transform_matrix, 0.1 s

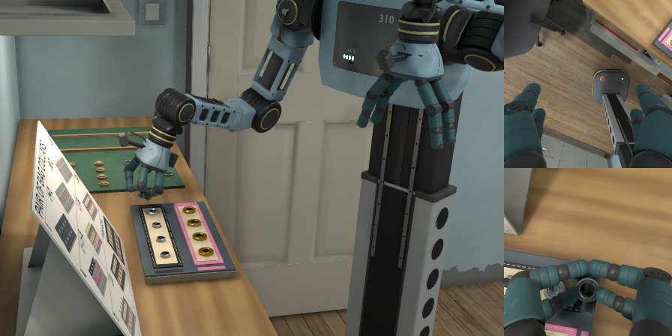R 485 -331 908, 39 -15 -91, -37 -93 0, 0, tips 19 -6 109, 19 7 109, -19 17 109, -19 -18 109. L 431 289 1209, 0 0 -100, 0 -100 0, 112, tips 19 66 131, 19 -66 131, -19 -66 131, -19 66 131. Base. Camera 1326 814 1494, -68 -65 -34, -70 71 5
right matrix: 0.845 -0.366 0.389 0.485 -0.332 -0.931 -0.153 -0.331 0.418 0.000 -0.908 0.908; gripper: 0.000; thumb: 0.019 -0.006 0.109; index: 0.019 0.007 0.109; middle: -0.019 0.017 0.109; ring: -0.019 -0.018 0.109
left matrix: 1.000 0.001 -0.001 0.431 0.001 -1.000 -0.001 0.289 -0.001 0.001 -1.000 1.209; gripper: 0.112; thumb: 0.019 0.066 0.131; index: 0.019 -0.066 0.131; middle: -0.019 -0.066 0.131; ring: -0.019 0.066 0.131
base: 0.000 0.000 0.000

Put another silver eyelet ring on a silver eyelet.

right matrix: 0.880 -0.250 0.403 0.514 -0.230 -0.968 -0.097 -0.263 0.415 -0.007 -0.910 0.907; thumb: 0.019 -0.005 0.108; index: 0.019 0.006 0.108; middle: -0.019 0.015 0.108; ring: -0.019 -0.016 0.108
left matrix: 1.000 0.001 -0.002 0.431 0.001 -1.000 -0.001 0.290 -0.002 0.001 -1.000 1.209
